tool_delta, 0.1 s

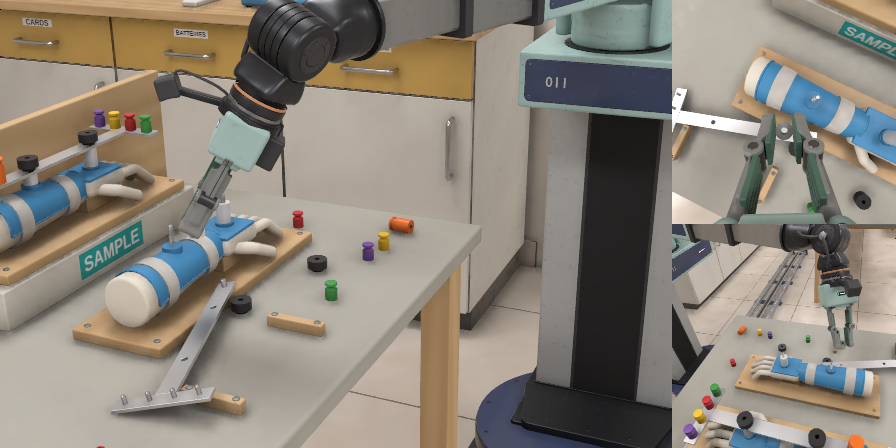R -166 404 1050, -51 86 -2, -4 0 100, 17. Camera 516, -1 37 93, 100 2 0

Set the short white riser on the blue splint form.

R531535507497500504483
